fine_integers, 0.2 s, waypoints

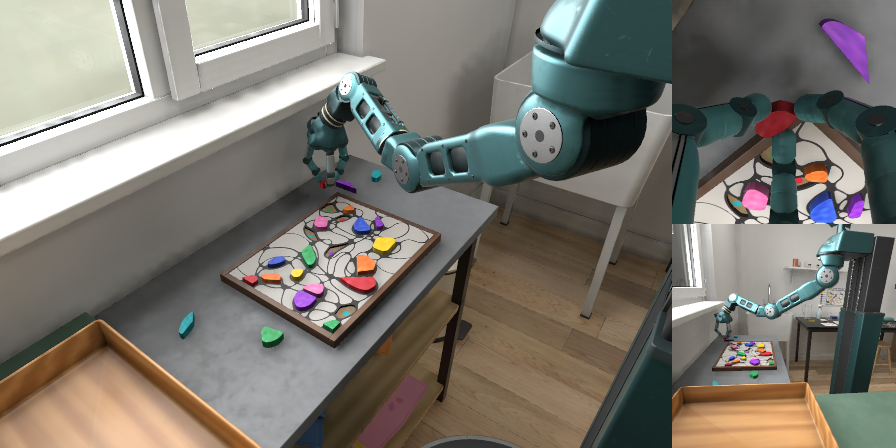R 630 -241 837, 1 0 -100, -96 -27 -1, 20, tips 0 -19 152, 15 9 152, -15 9 152. Base. Camera -17 576 1447, 49 -65 -58, -80 -60 -1
62968,-24116,83747,-25021,18964,-91,1982,0,-1930,15214,1521,878,15155,-1539,888,15192,0,0,0

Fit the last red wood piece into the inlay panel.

59686,-21868,84298,-24085,20167,68,513,0,-1680,15100,1292,748,15065,-1292,698,15077,-3,0,-2
